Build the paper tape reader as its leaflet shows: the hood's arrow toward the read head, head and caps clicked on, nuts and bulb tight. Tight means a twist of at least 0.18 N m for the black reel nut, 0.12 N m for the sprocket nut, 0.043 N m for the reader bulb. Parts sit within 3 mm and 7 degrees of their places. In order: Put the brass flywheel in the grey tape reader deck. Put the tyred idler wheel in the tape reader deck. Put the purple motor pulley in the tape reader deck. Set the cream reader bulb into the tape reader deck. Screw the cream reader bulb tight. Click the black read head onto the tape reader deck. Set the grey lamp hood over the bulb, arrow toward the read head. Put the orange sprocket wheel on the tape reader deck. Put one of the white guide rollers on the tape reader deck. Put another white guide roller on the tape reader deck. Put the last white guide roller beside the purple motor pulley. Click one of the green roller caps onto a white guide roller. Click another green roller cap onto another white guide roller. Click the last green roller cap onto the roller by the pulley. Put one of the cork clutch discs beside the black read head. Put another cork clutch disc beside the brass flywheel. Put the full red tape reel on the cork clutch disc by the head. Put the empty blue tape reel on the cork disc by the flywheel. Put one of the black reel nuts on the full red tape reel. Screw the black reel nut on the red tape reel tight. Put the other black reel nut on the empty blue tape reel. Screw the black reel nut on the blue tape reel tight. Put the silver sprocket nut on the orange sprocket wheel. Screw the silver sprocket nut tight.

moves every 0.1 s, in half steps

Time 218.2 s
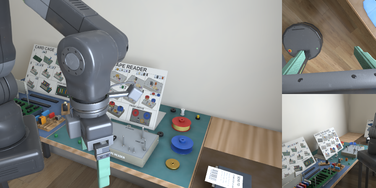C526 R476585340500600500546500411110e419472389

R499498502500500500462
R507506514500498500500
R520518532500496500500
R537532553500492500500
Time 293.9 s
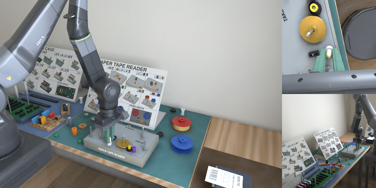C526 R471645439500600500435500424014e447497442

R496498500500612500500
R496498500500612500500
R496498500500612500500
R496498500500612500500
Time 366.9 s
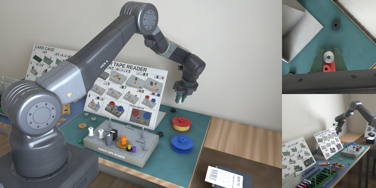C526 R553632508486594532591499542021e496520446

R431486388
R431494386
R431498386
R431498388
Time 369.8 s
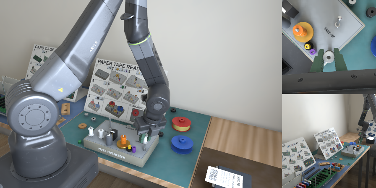C526 R507638432485594531591501542021e491492415

R498510499
R498510499
R498510499
R498510499
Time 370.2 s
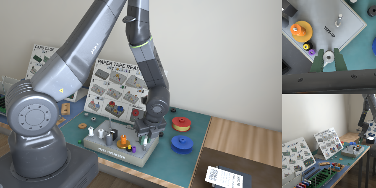C526 R507640432485594531591501542021e493493416

R498510499
R498510499
R498508499
R498508499
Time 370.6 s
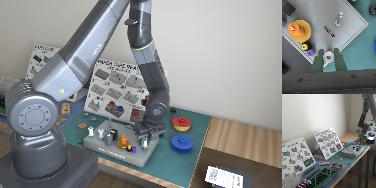C526 R507642432485594531591501542021e494495417

R498510499
R498510499
R498510499
R498508499
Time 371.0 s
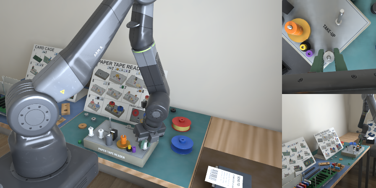C526 R507645432485594531591501542021e496497417

R498504499
hold
hold
R498500499500500500510
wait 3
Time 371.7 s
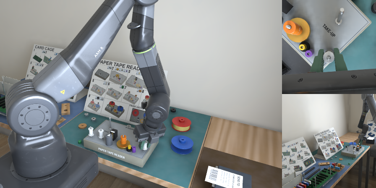C526 R507646432485594531591501542022e497498418

hold
hold
R496484499
R496460499
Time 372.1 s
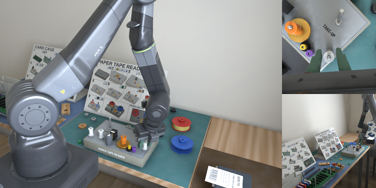C526 R507643432485594531591501542031e496497417

R488434504
R470416510499500497500
R442422516493498495500
R410448524485494494500
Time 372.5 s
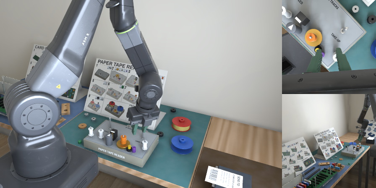C526 R501629434487595529590500543031e480484414

R390474532480492492500
R386490532478492489500
R385498529477492487500
R387500530475492486500
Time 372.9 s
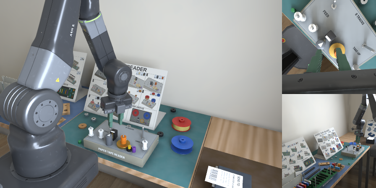C526 R474626442494599510587500549031e457478424

R386502532475492486500
R386508532475492486500
R389516531478492485500
R391528530480492486500
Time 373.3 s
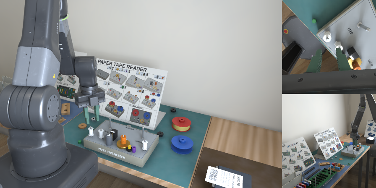C526 R450628449506600492584499555031e433480435

R406548525481494488500
R430574519484496491500
R458588513491498496500
R483588506496500499500
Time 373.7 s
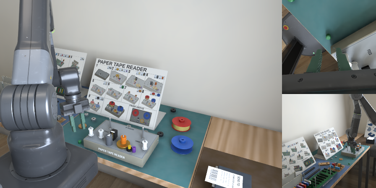C526 R437642453512598483582500558031e416494452

R498570499
R501550496
R501530496
hold
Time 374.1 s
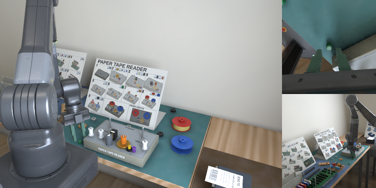C526 R436654453512598482582500557031e414506463

hold
R501498498
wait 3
R503500497
hold
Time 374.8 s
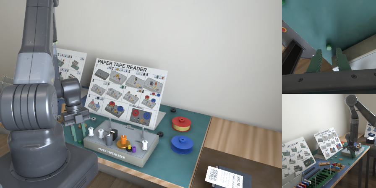C526 R437654453512598483582500557031e414506463

hold
hold
R501508498
R501518498
R500522500
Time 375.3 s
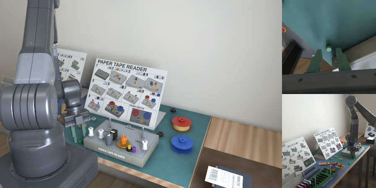C526 R437656453512598483582500557031e414508465

R500516500502500501469
R501510498
hold
hold
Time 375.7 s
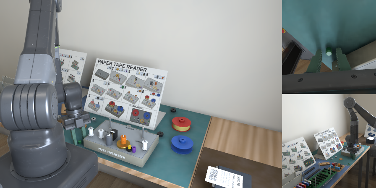C526 R437659453512598483582500557025e415511467

hold
hold
hold
hold
R503476499
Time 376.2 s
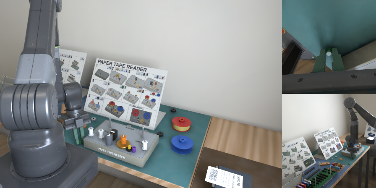C526 R437658453512598483582500557014e415511467

R503450499
R501424498
R501408496498502499500
R509406495498520499500
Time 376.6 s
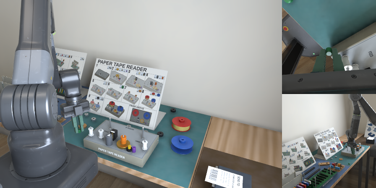C526 R437641453512598483583500555014e416496454

R516416493500542500500
R525438493500562500500
R532462491500574500500
R537484493500580500500
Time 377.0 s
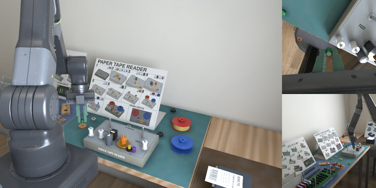C526 R443630451502598480599500511014e425484441

R542498493499578502500
R537510493500556500500
R526514493498532499500
R512512496498514499500
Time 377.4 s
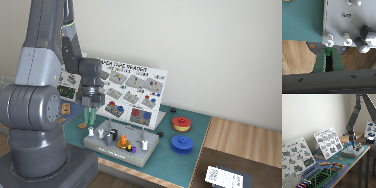C526 R449632450495598479597500474014e434485442

R503508497
hold
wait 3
R501500498
R502504501
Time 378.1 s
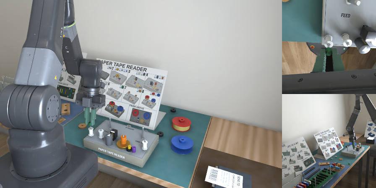C526 R450633450495598479597500474014e435486444

R502506501
R500508500
R501510498
R501512498
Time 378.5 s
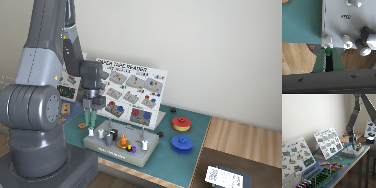C526 R450635451495598479597500474014e435488446

R501510498
R501512498
R501512498
R501506498
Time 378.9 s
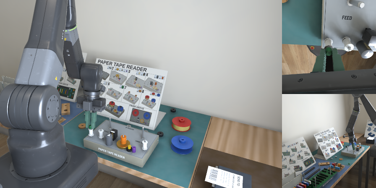C526 R450637451494598479597500474014e435490448

R501500498
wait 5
R501500498500500500510
R501500498500500500509
hold
hold
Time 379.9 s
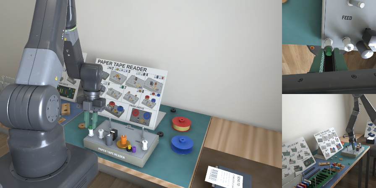C526 R450637451494598479597500474023e435490448

R501498498
R499486497
R499472497503500499500
R500474500510500497500
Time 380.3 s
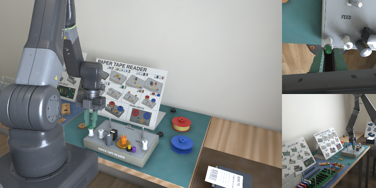C526 R450635451495598480597500474023e435487445

R501488503519500495500
R501502503526500493500
R501508503526500493500
R501506503519500495500
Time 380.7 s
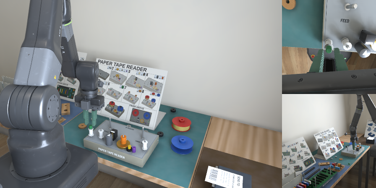C526 R450634451499600496597500474023e433485442

hold
hold
R501498498500500500477
hold
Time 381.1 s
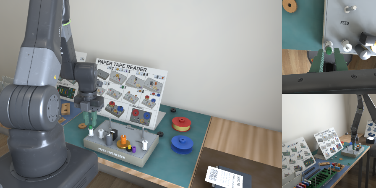C526 R450634452500600500597500474023e433485442

hold
hold
hold
R499504497
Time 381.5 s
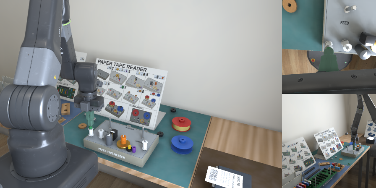C526 R450634452500600500597500474000e433485442

R499510497
R501514498
R500514500
R500518500
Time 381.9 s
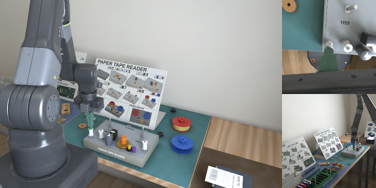C526 R450635451500600500597500474000e433486443

R500524500
hold
R500526500
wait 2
R500508500
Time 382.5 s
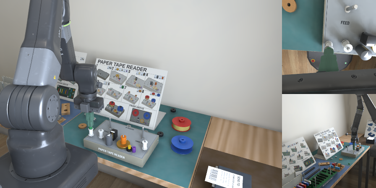C526 R450635451500600500597500474000e433486443

R498492499500500500531
R488472504
R471458508497500501500
R438460516492504503500
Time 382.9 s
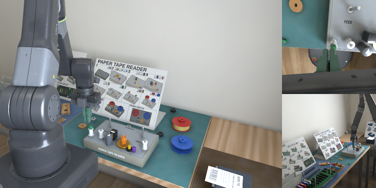C526 R446629453500600499597500474015e430482437

R409472524485508505500
R390484527478512506500
R385496529475514509500
R385516529472514510500
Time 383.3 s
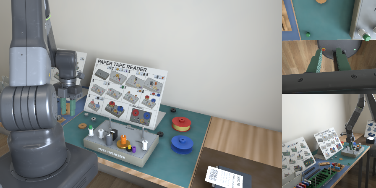C526 R425626458496599486594499467031e418481436

R393536526473514513500
R417564519478512511500
R448588511484510509500
R475594503491506507500
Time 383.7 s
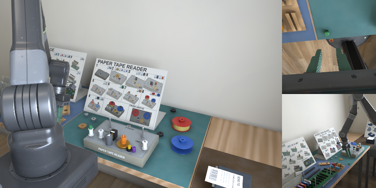C526 R407642463487594469591499458031e407495451

R494582500
R501560498
R503540499
R501520498
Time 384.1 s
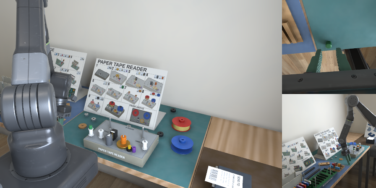C526 R406654463485594469591500458031e405507462

hold
R501498498
hold
R501500498
R501508498
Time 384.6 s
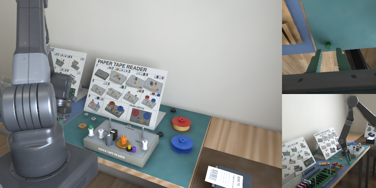C526 R406654463485594469591500458031e405508462

R500518500
R501520498
R501516498500500500469
R501508498
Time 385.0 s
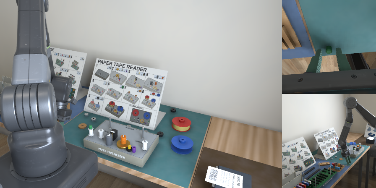C526 R406657463485594469591500458031e404511465

R501504498
hold
hold
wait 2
R501478498
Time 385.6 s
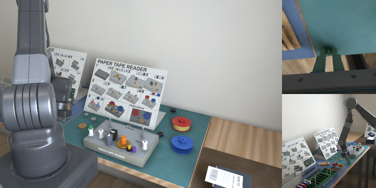C526 R406658463485594469591500458014e404512465

R503450499
R505420498
R511404494
R538404487
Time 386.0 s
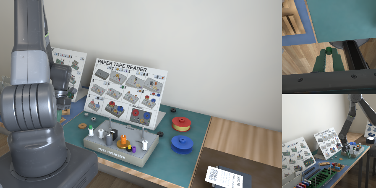C526 R408640463485594470591501458014e407499455

R566418479
R590442474
R603464468
R608482466
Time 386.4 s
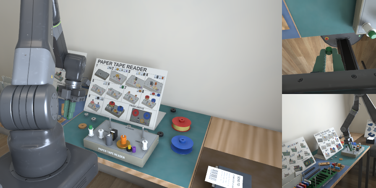C526 R428629457485594470591501458014e421488445

R610494467
R610500467
R606504467
R593506473
